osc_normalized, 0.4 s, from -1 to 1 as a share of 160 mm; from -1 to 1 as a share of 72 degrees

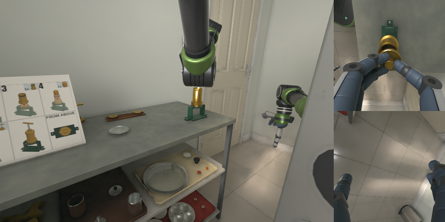R 445 -429 723, 39 -22 -89, 74 -51 45, 126, tips 0 -75 146, 12 74 147, -12 74 147. L 622 -43 1015, -1 0 -100, 94 35 -1, 5, tips 0 15 145, 12 -8 147, -12 -7 146. Base. Camera -187 296 1093, 93 -19 -30, -20 -98 0

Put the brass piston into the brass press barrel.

[0.000, 0.000, 0.000, 0.000, 0.000, 0.000, -1.00, 0.000, 0.000, 0.000, 0.000, 0.000, 0.000, 0.000, 0.000, 0.000, 0.002, 0.002, -0.010, 0.000, 0.000, 0.000, 1.00, 0.000, 0.000, 0.000, 0.000, 0.000, 0.000, 0.000, 0.000, 0.000, 0.000, 0.000, 0.000]
